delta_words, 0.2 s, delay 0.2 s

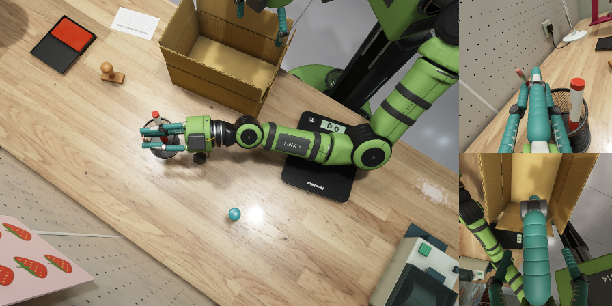R 86 617 439, 0 100 0, -32 0 95, 102. L -178 756 234, -100 2 -5, -5 -8 100, 26. Camera 897, 1 97 25, 100 -1 0

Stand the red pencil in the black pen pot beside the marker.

R right 0 L right 38 up 15 near 3 tipaway 0
